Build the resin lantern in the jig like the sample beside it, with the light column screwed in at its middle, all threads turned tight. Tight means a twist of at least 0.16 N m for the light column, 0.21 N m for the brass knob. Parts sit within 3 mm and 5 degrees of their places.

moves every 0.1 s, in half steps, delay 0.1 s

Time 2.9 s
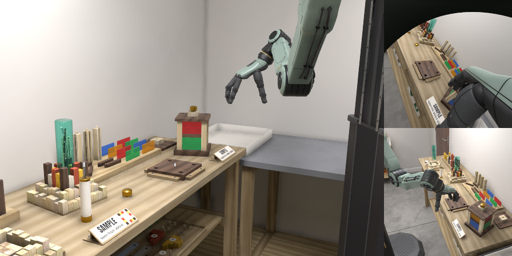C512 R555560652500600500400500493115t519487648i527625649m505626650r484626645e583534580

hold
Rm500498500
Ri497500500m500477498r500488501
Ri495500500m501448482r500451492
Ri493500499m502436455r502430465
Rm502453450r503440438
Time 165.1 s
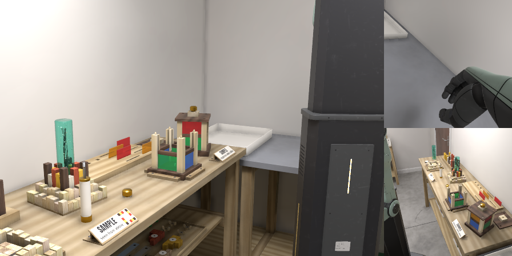C512 R691576679500600501525499597023t519535648i531577650m508577650r487549580e620553610

B511500550
B509500542
B507499534
B506499525
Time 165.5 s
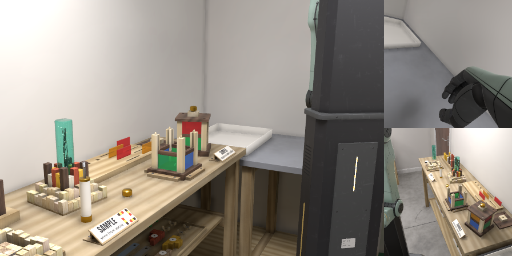C512 R679576691500600501512499599023t519535648i531577650m508577650r487549580e617553614

R502500498 B504499516
B502499508
hold
R502498498
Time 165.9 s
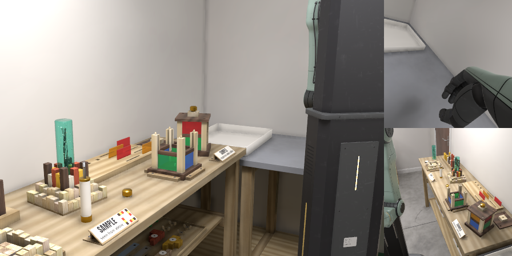C512 R676576694500600501509499600023t519535648i531577650m508577650r487549580e616553615

hold
hold
hold
hold
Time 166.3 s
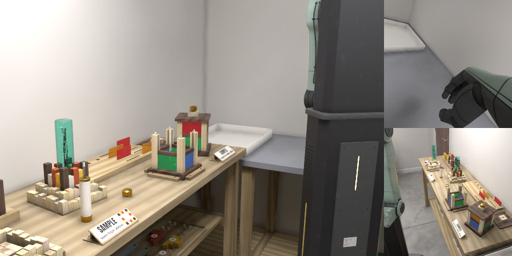C512 R676575694500600501509499600023t519535648i531577650m508577650r487549580e616553615

B500500501
B500500505
B500500514
B500500525
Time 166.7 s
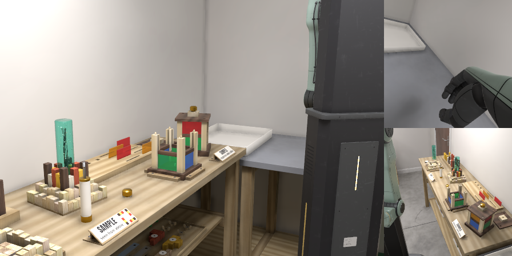C512 R674575695500600501508499600023t519535648i531577650m508577650r487549580e616553615

R498500500 B500500536
B500500544
R498500500 B500500551
B500500556
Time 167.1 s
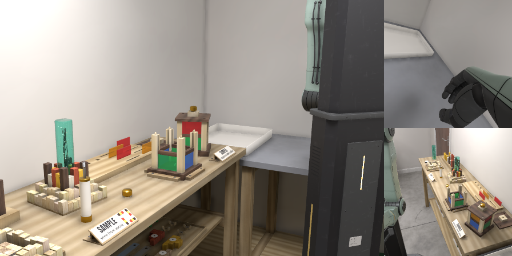C512 R660575701500600501494499600023t519535648i531577650m508577650r487549580e613553614

B500500559
B501500560
B501500560
B501500559
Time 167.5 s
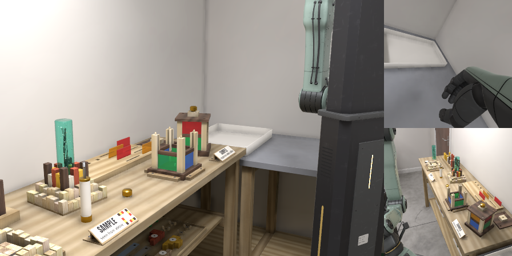C512 R640575707500600501476499597023t519535648i531577650m508577650r487549580e609553613

B501500554
B501500547
B501500539
B501500530
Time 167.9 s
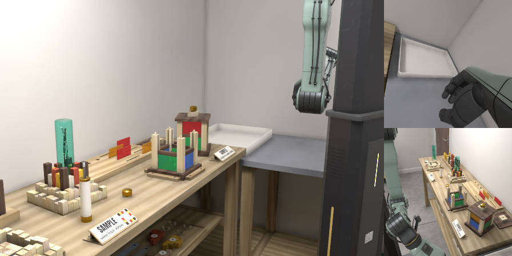C512 R622575709500600501462499592023t519535648i531577650m508577650r487549580e606553611

B501500520
B501500510
R502500500
hold
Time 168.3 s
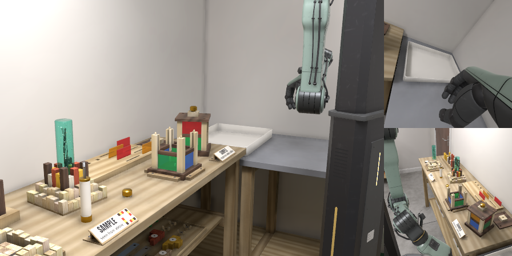C512 R618575709500600501458499591023t519535648i531577650m508577650r487549580e606553611

hold
hold
R493474497500498500500t500501500i500497500m500498500
R484448493502496500500t501500500i499499500m500499500
